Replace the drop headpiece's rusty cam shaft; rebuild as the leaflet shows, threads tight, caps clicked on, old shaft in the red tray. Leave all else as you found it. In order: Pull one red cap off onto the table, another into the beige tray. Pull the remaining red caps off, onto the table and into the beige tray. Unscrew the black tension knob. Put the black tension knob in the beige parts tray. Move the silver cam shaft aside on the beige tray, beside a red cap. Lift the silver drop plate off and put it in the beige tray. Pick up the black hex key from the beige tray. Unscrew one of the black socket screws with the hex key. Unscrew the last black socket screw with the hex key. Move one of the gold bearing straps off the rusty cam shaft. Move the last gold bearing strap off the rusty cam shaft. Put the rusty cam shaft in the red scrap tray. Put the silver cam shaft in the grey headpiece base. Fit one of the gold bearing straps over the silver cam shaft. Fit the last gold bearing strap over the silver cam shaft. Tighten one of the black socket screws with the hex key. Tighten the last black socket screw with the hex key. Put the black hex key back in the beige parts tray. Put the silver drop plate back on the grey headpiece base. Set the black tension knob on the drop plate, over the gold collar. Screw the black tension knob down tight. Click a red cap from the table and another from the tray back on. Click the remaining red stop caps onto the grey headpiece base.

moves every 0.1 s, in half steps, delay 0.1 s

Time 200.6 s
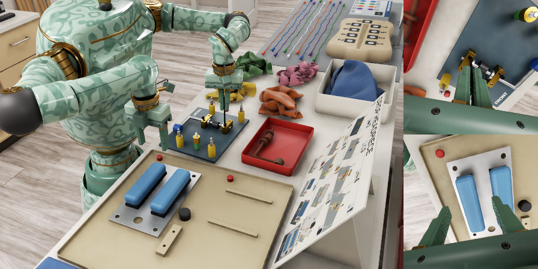C535 R458650459500600500590500456064e406588409 L510655512500600500402500520005e525612582

hold
L500500500
L500494500
L499490497
L496490495
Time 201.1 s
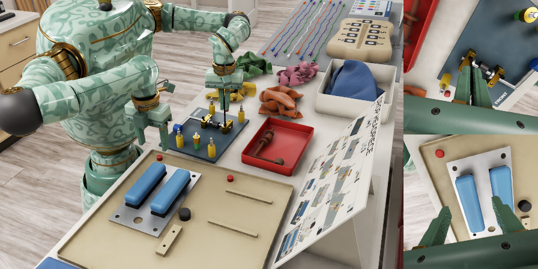C535 R459650459500600500590500456064e406588409 L510654512500600500402500520005e525611582

hold
L499498497
hold
hold
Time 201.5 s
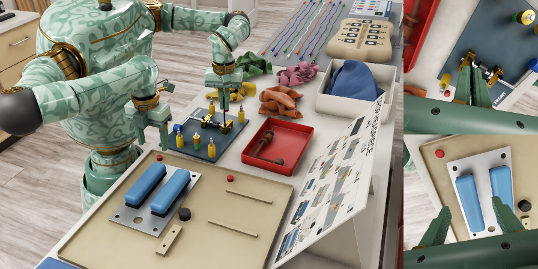C535 R459650459500600500590500456064e406588409 L510654511500600500402500520005e525611581

L501502503498494499500
L502504504499488497500
L502506504
L499506502500496500500
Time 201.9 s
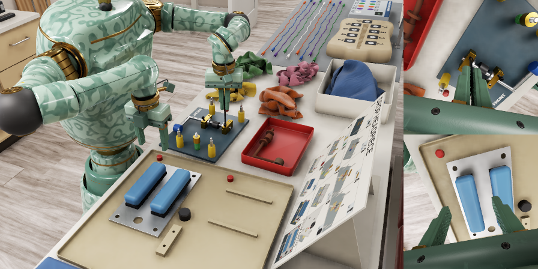C535 R459650459500600500590500456064e406588409 L511654512501600500401501515005e525612582

L499506502
L499506502
L500506500
hold
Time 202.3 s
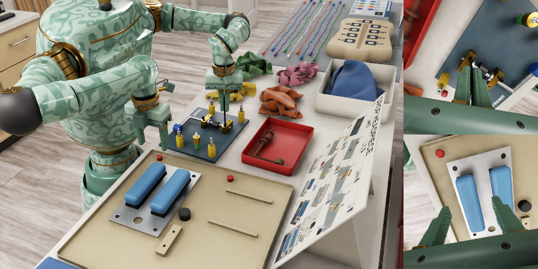C535 R459650459500600500590500456064e406588409 L510656512500600500401500514005e525613582

hold
L500500500500550500500
L499498502500598500500e502480504
L498498503500618500500
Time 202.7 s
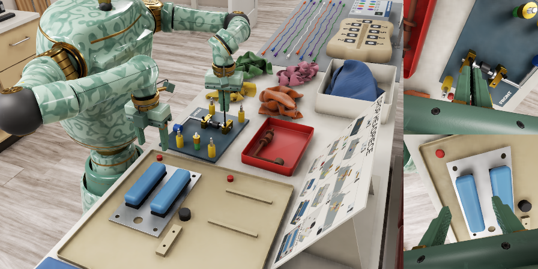C535 R458650459500600500590500456064e406588409 L510656512500600500412500548005e525611582

L498498503500618500500
L498498503500618500500
L498498503500618500500
L498498503501620498500
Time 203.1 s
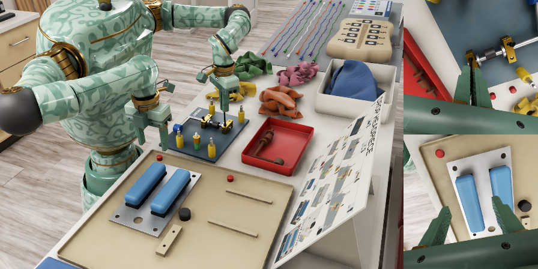C535 R459650459500600500590500456064e406588409 L510656512500600499481501598005e526604583

L500498504503618499500
L500500504502618501500
L500500504502620501500
L500500504503618499500
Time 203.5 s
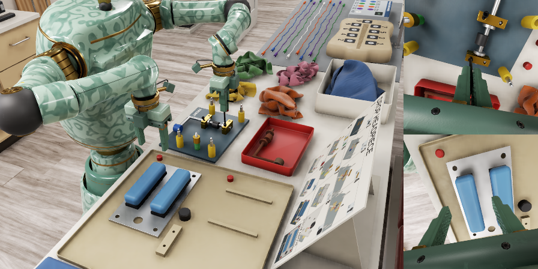C535 R459650459500600500590500456064e406588409 L510656512500600499564501577005e526598584

L500500504503618499500
L502500504502620501500
L502500504502620501500
L502500504503618499500
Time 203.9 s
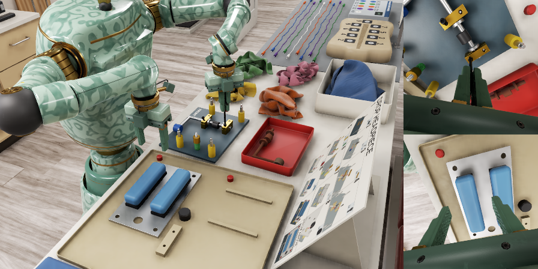C535 R458650459500600500590500456064e406588409 L510656512500600499600500500005e525593583

L501500503503618499500
L501500503503620499500
L501500503501618498500
L501500503500618500500
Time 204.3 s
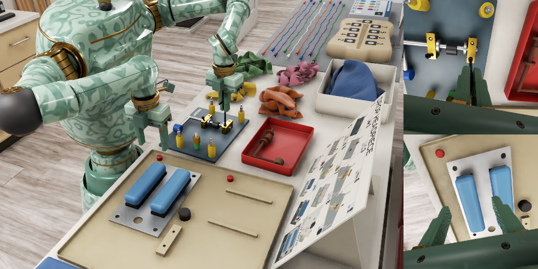C535 R458650459500600500590500456064e406588409 L511656512500600499564499423005e524588583

L502500501502620501500
L502500501503618499500
L502500501503618499500e497490493
L502500501503618499500
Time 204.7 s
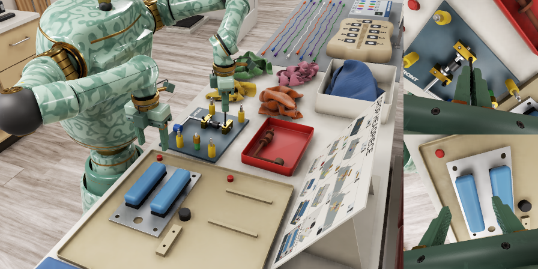C535 R458650459500600500590500456064e406588409 L511656512500600499481499402005e524585582

L499500502501610498500
L499494502501570498500
L501490503503518499500
L501490503503454499500
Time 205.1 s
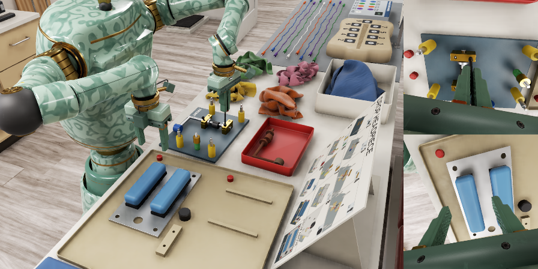C535 R459650459500600500590500456064e406588409 L511655512500600499436500424005e523583581

L501496503501406498500
L499500502498386499500
L500498500498382499500
L499498502500380500500
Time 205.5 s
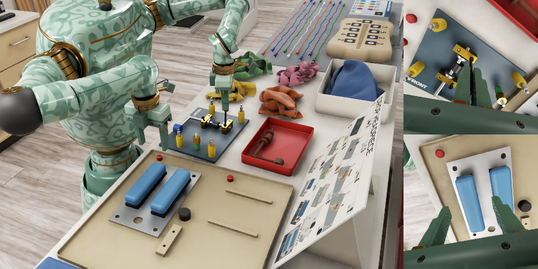C535 R459650459500600500590500456064e406588409 L511654512500600500507499400005e524585582

L499500502501378498500
L499500502499380497500
L499500502499380497500
L498498503498380499500
